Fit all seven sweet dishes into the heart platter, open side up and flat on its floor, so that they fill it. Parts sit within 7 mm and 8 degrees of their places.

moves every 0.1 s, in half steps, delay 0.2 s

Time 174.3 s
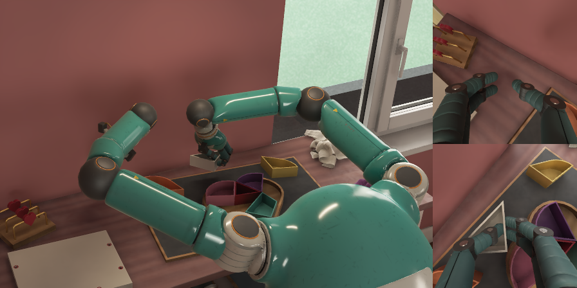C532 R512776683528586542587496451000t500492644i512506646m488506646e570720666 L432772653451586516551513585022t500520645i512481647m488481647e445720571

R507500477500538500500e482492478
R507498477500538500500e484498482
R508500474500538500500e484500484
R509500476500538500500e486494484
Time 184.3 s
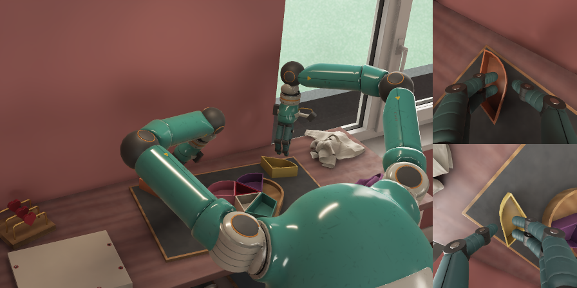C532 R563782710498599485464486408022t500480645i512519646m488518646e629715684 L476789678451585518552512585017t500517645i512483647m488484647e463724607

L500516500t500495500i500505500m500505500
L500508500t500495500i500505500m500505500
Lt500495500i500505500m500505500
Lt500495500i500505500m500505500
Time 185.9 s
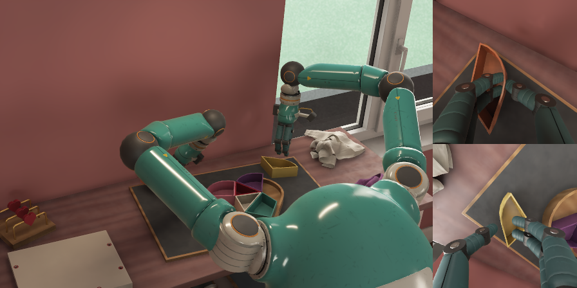C532 R562782710498599485464486408022t500480645i512519646m488518646e629715684 L477784678452586519555512583000t500508645i512493646m488493646e463722606

L561466488500530500500e506472492
L578480487500530500500
L597492487498530501500
L607496486498532501500
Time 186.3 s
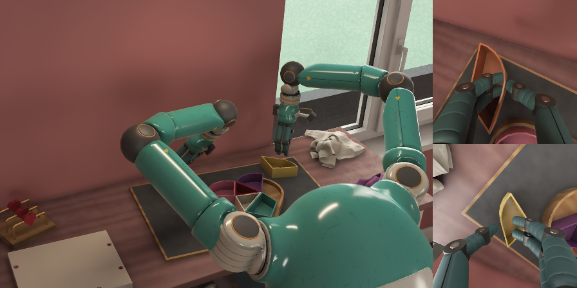C532 R562782710499599485464486408022t500480645i512519646m488518646e628716684 L490776676457585529571512569000t500508645i512493646m488493646e465717605

L611500485500532500500
L610500483499530498500
L610500483499530498500e546490531
L611500485500530500500e552486531
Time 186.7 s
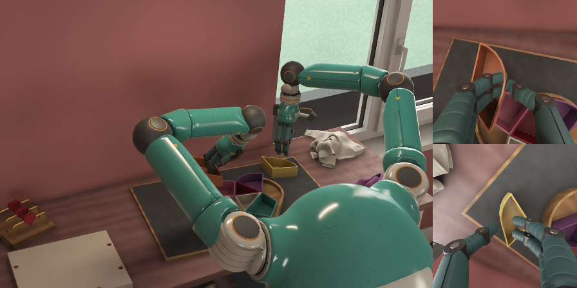C532 R562782710498599485464486408022t500480645i512519646m488518646e629715684 L514776673465586538585512551000t500508645i512493646m488493646e472715612

L611500485500530500500e557490532
L609500485498532501500e559494531
L599502486498532501500e551496525
L584502487500530500500
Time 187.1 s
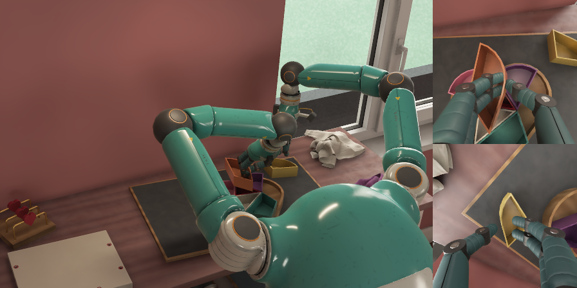C532 R563782710499599485464486408022t500480645i512519646m488518646e628715684 L539776670474586545595513530000t500508645i512493646m488493646e485713619

L568504490499530498500
L553506493499530498500
L534508495500524500500
L520504496500514500500
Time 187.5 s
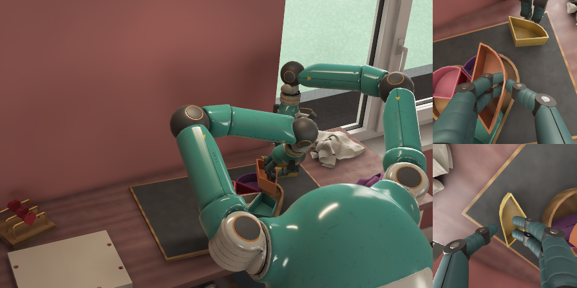C532 R563782710498599485464486408022t500480645i512519646m488518646e628715684 L554777668485586549599512508000t500508645i512493646m488493646e492714622

L510502499500506500500
hold
hold
hold
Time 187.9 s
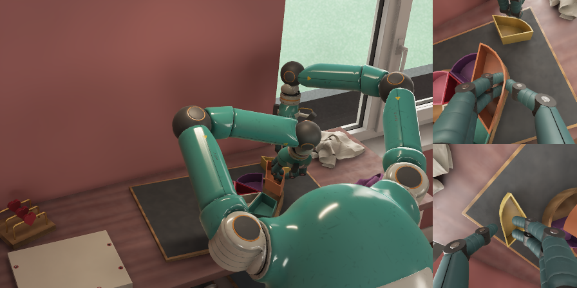C532 R562782710498599485464486408022t500480645i512519646m488518646e629715684 L557778668489586550599513501000t500508645i512493646m488493646e492714623

L500506500503500503500
L502516499506502504500
L502520499
L500518500503500501500
L497516499
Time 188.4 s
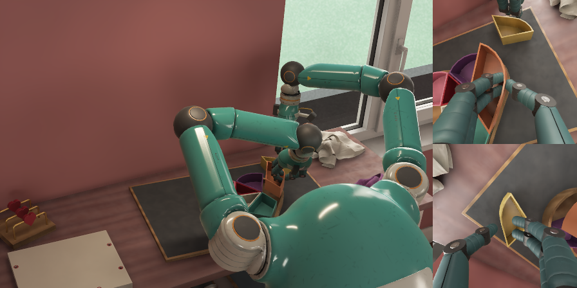C532 R563782710498599485464486408022t500480645i512519646m488518646e629715684 L558780668487584552599514501000t500508645i512493646m488493646e493715624

L495516497
L493516498
L493516498
L496514499
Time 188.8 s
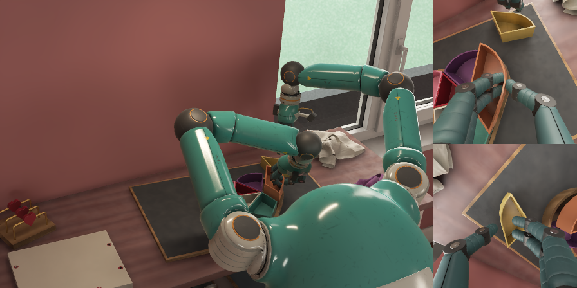C532 R563782710498599485464486408022t500480645i512519646m488518646e629715684 L557783668487584553599515501000t500508645i512492646m488493646e493717624

L500512500
L502512499
L500512500499500498500
L500508500499500496500
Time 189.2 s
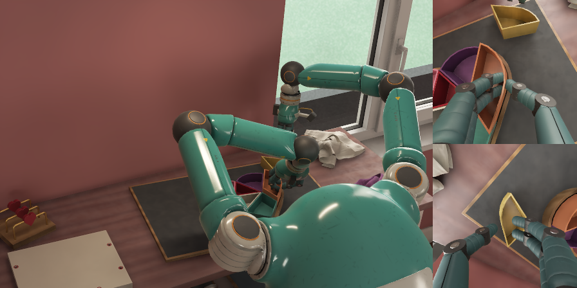C532 R562782710498599485464486408022t500480645i512519646m488518646e629715684 L556787668487584553599515501000t500508645i512493646m488493646e493719625

L500506500501500496500
hold
hold
hold
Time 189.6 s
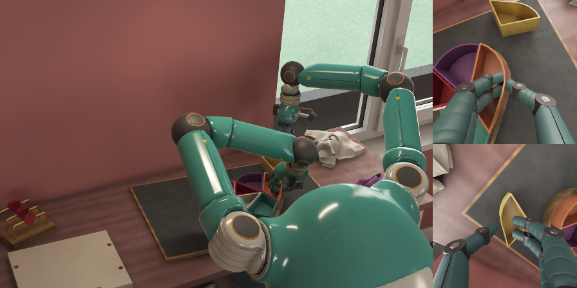C532 R562782710498599485464486408022t500480645i512519646m488518646e629715684 L556788668489584553599512501000t500508645i512492646m488493646e491721625

R503508501 L500500500t500488494i500510496m500510496
R503518501 Lt500501500i500501500m500501500
R503526501 Lt500501500i500499500m500499500
R501530502t500504500i500497500m500497500 Lt500502500i500497500m500497500
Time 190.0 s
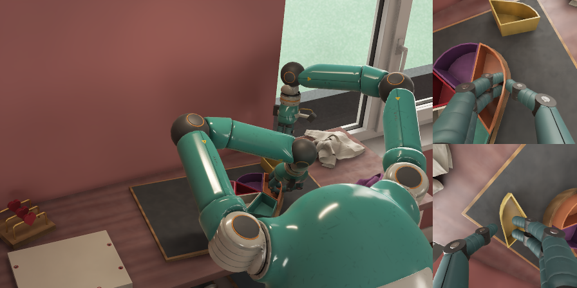C532 R563784710498599485464486408022t500480645i512519646m488518646e629716684 L556789668489584553599512501000t500509645i512492647m488492646e491721625

R501532502i500496500m500496500 Lt500503499i500497499m500496499
R500530500t500505500i500496500 Lt500508500i500492500m500492500
R500522500t500505500i500496500m500496500 Lt500509500i500491500m500491500
R500516500t500504500i500496500m500496500 Li500493500
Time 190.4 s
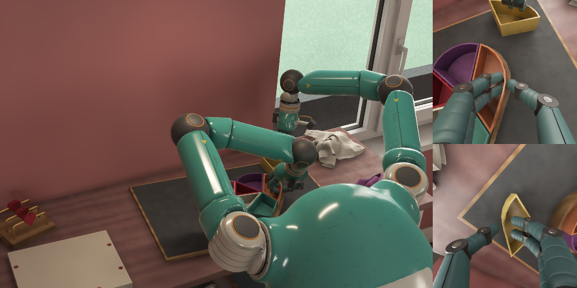C532 R563790711499599485464486408015t500484645i512516646m488515646e629719685 L556788668489584553599512501008t500513645i512488646m488488646e492721625

R500508500t500505500i500496500m500496500
Rt500505500i500496500m500496500
Ri500496500m500496500
Rt500505500i500496500m500496500
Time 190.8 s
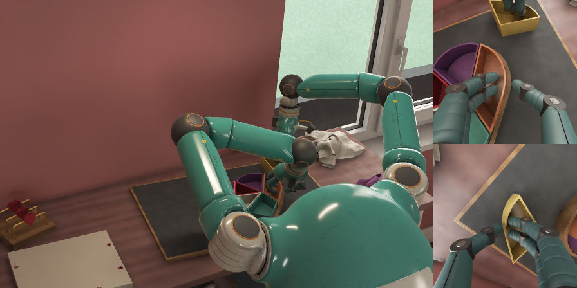C532 R563792711499599485464486408005t500489645i512512646m488511646e629720685 L556788668489584553599512501021t500520645i512481646m488481646e492721625

Rt500502500i500495500m500496500
Rt500504498i500497499m500497499
Rt500513493i500490495m500490495
Rt500522486i500484491m500483491
R500498500t500525485i500482490m500482490
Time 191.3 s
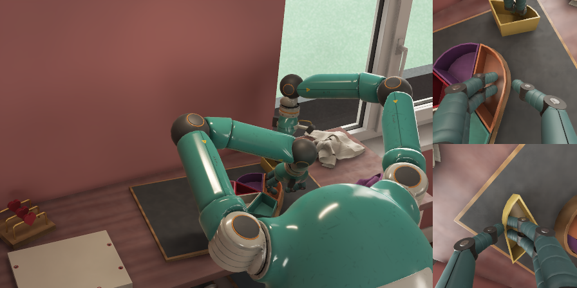C532 R563792711499599485464486408000t500492645i512509646m488508646e629720685 L556788668489584553599512501022t500520645i512481646m488481646e492721625

R500490500i500482491m500482491 L500492500
R500478500500498500500t500523486 L500480500
R497456499500494500500 L500462500e499474490
R497440497500488500500 L498448501499498498500e495466485
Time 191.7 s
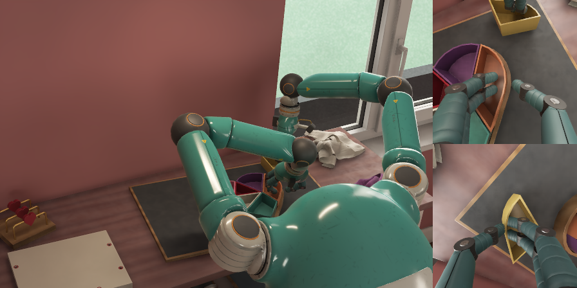C532 R563790711499599485464486408000t500493644i512508646m488508646e629719685 L556787668489584553599512501022t500520645i512481646m488481646e491720625

R496440493500476500500 L489438497e487464479
R493452492500466500500 L477438493500496500500
R490468489500462500500 L454448488502490499500
R489480487500460500500 L432460485501486497500
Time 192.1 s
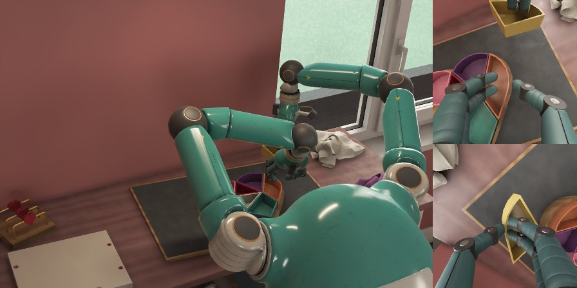C532 R562778709501599485480486403000t500493644i512508646m488508646e627715684 L554774667489584552599511503022t500520645i512481646m488481646e489712620

R486490484500460500500 L413472478501484496500
R485498480500460500500e483494499 L401482476501484496500
R482502477499462498500e480494498 L399494474501484497500
R481500475500462500500e481496500 L399500474501484497500
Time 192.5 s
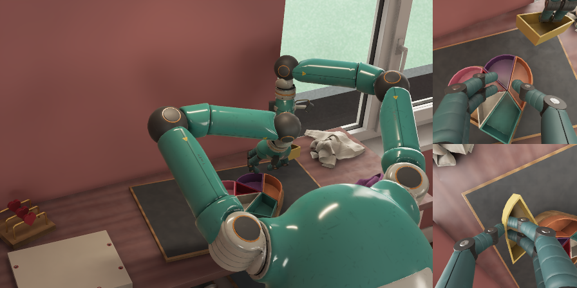C532 R559776706505599486509486401000t500493644i512508646m488508646e624714684 L536768662485584552599508514022t500520645i512481646m488481646e474710610

R478500471500460500500e481498500 L399500474501484497500
R477498468500460500500e480496498 L399500474501484497500
R474500464500462500500 L399500474501484497500
R471500463498462501500 L399500474501484497500e449512416
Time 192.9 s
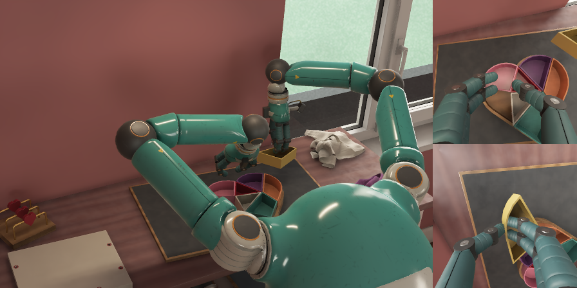C532 R555776700509599488538486408000t500493644i512508646m488508646e620713683 L514767657481584551597506526022t500520645i512481646m488481646e458713595

R470498461498462501500 L400500476501484497500
R469500458500460500500 L400498476501484497500
R469500456500460500500 L399500474501484497500
R469500456500462500500 L399500474502484499500
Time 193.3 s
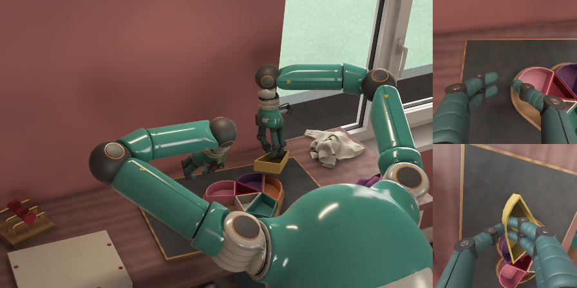C532 R549776691512599491562486423000t500493644i512508646m488508646e614713683 L492767651477584550593503537022t500520645i512481646m488481646e447716575

R469500456500462500500 L400500476502484499500
R467498458500462500500 L401500476501484497500e488512420
R467500456500462500500 L408500478503484497500
R469500456500462500500 L424498481504484499500
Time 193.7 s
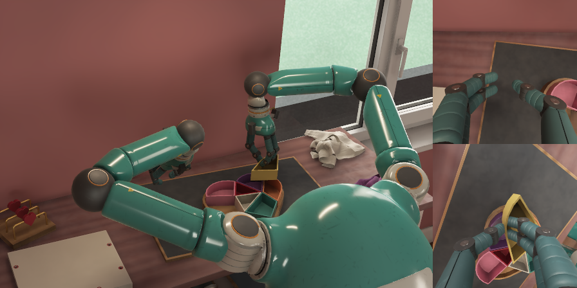C532 R542776682514599495582486445000t500493644i512508646m488508646e607712682 L470768645473584547588501548022t500520645i512481646m488481646e442721557

R469500456498460501500e465492488 L445500487502488499500
R469500458498460501500 L468500492502492499500
R469498458500462500500 L486500496500496500500
R469500458500462500500
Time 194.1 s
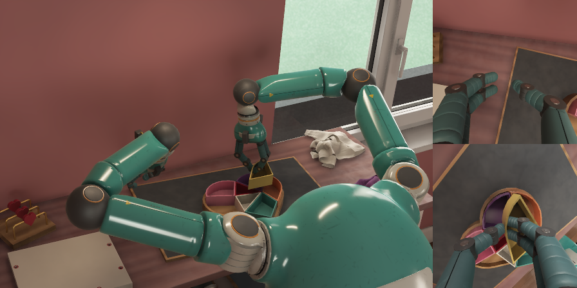C532 R535776673515599499595486471000t500493644i512508646m488508646e600711679 L457767642470583547583499555022t500520645i512481646m488481646e442722548

R469500458500462500500
R469500458500460500500 L500500500
R469498456500460500500t500522487m500481490
R469500456500462500500
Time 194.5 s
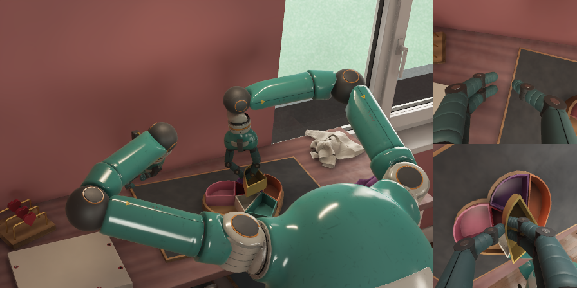C532 R528776663515599504599485500000t500493644i512508646m488508646e592712677 L457767642469583546583500556022t500520645i512481646m488481646e442722548

R470500459500462500500
R470500461500462500500
R474500464500462500500
R476500466500460500500
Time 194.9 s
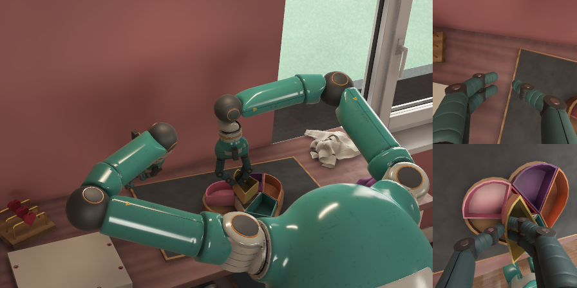C532 R521776655513599508595485528000t500493644i512508646m488508646e584712673 L457767642469583546583500556022t500520645i512481646m488481646e442722548

R480500471500460500500
R480500473498462501500
R484498476498462501500e485496488
R484500478500460500500
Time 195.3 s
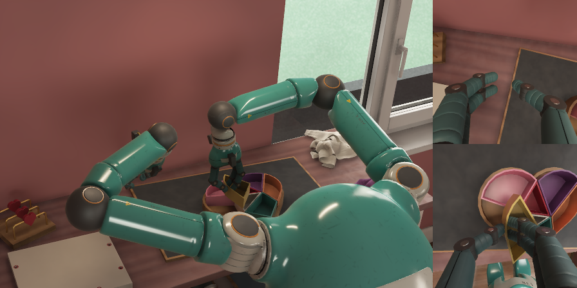C532 R516776648510599511582485555000t500493644i512508646m488508646e579713670 L457767642469583546583500556022t500520645i512481646m488481646e442722548

R487500481502460499500
R491502484500462500500
R492504488500462500500
R493506492500462500500
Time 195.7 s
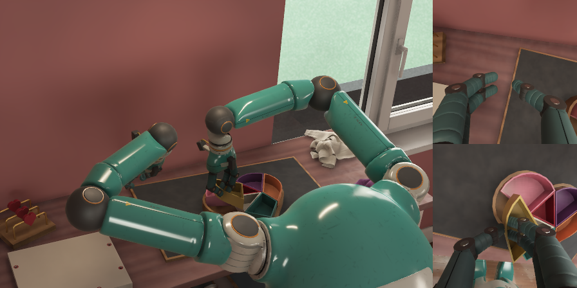C532 R513776644507599514563485576000t500493644i512508646m488508646e576713668 L457767642469583546583500556022t500520645i512481646m488481646e442722548

R496506493500472500500
R499504496500482500500
R499502498500490500500
hold
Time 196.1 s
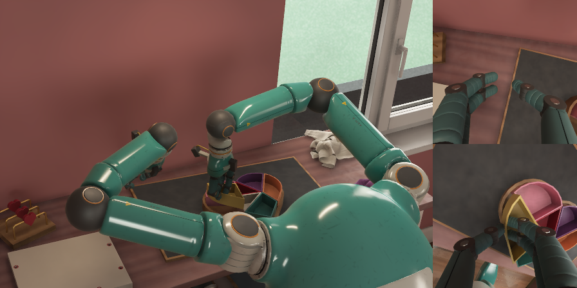C532 R512777642504599515545485588000t500493644i512508646m488508646e576715668 L457767642469583546583500556022t500520645i512481646m488481646e442722548

hold
R498508501499502498500
R498516501501502496500
R500520500
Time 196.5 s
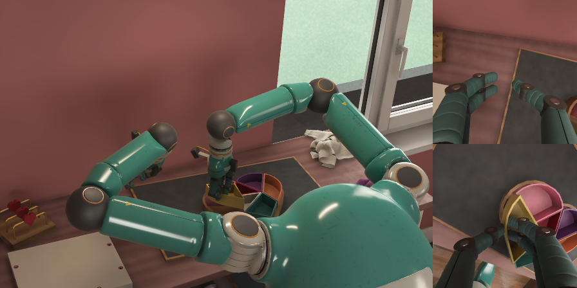C532 R512778642504599515544485589000t500493644i512508646m488508646e575715669 L457767642469583546583500556022t500520645i512481646m488481646e442722548

R500518500
R501516502
R504516505
R504516507
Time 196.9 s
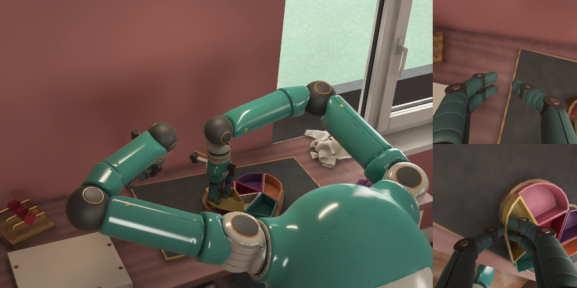C532 R512783643506599515544484589000t500493644i512508646m488508646e574717669 L457767642469583546583500556022t500520645i512481646m488481646e442722548

R504516507
R503516503
R500514500
R497512499
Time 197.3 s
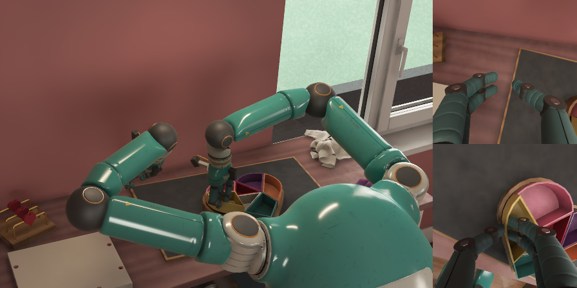C532 R513786644506599515544484588000t500493644i512508646m488508646e575719670 L457767642469583546583500556022t500520645i512481646m488481646e442722548

R497512499
R500510500
R500508500
hold
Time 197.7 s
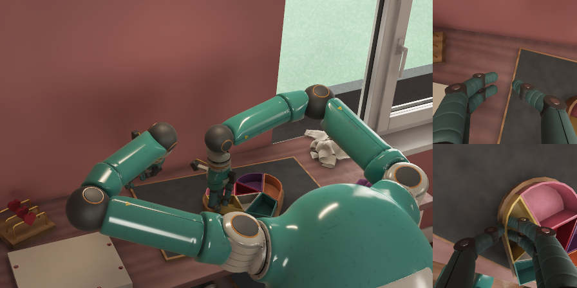C532 R513788644506599515544484589000t500493644i512508646m488508646e574721670 L457767642469583546583500556022t500520645i512481646m488481646e442722548

R500502500
hold
hold
Rt500517492i500486494m500485493
Rt500506498i500495498m500495498
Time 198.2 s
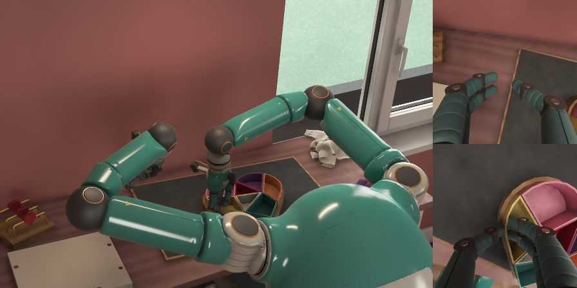C532 R513789644506599515544484588000t500492645i512509646m488508646e574721670 L457767642469583546583500556022t500520645i512481646m488481646e442722548

Rt500499500i500501500m500501500
Rt500498500i500502500m500502500
Ri500502500m500502500
Rt500499499
R500498500t500497500i500503500m500503500
R500486500t500490500i500508500m500508500
R500466500i500507500
R500432500e510462491
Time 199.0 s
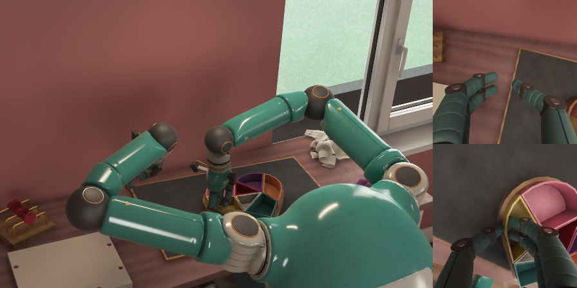C532 R513788644506599515544484589008t500487645i512513646m488513646e574720670 L457768642469583546583500556022t500520645i512481646m488481646e442722548

R505406503t500496500i500504500m500504500e517448488
R530406515t500492500i500508500m500509500e539450502
R559424531e561458518
R571448538e573474529
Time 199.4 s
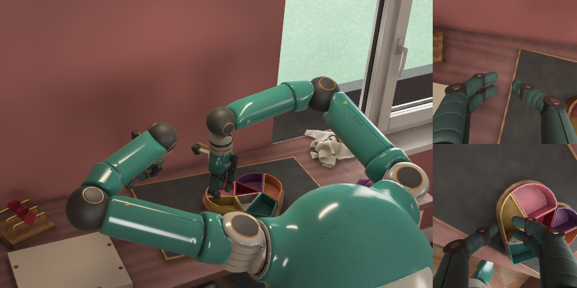C532 R515771645505599515544484588024t500479645i512520646m488520646e579711669 L457768641469583546583500556022t500520645i512481646m488481646e442723548

R566470535
R541486522
R513496508
hold
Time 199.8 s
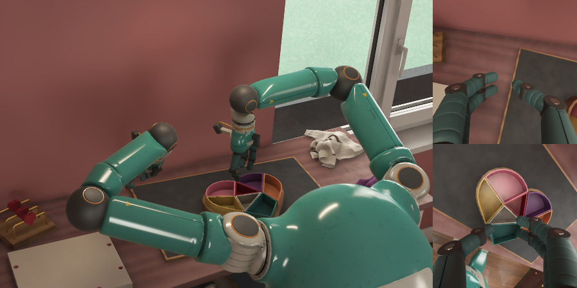C532 R528763652505599515544484589035t500474645i512526646m488526646e592708675 L457767642469583546583500556022t500520645i512481646m488481646e442723548

hold
hold
hold
hold
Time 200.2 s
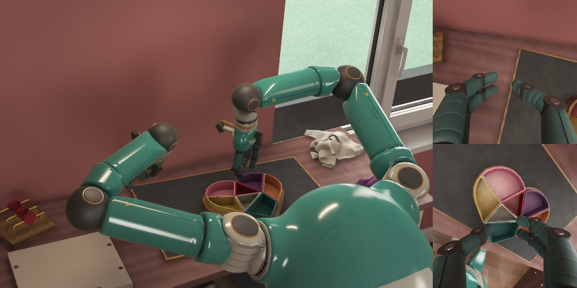C532 R528763652506599515544484589035t500473645i512526646m488526646e592708675 L457767642469583546583500556022t500520645i512481646m488481646e442723548

hold
hold
hold
hold
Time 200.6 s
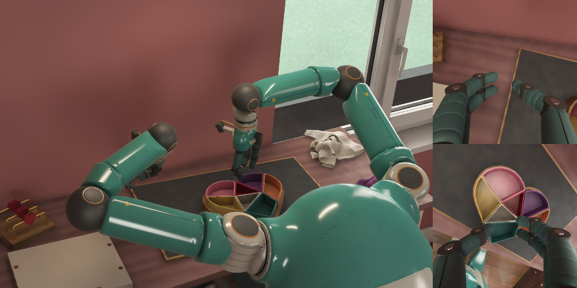C532 R528763652506599515544484588035t500473645i512526646m488526646e592708675 L457767642469583546583500556022t500520645i512481646m488481646e442723548

hold
hold
hold
hold
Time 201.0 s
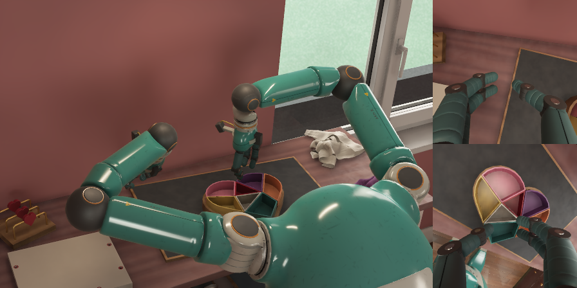C532 R528763652506599515544484588035t500473645i512526646m488526646e592708675 L457767642469583546583500556022t500520645i512481646m488481646e442723548

done
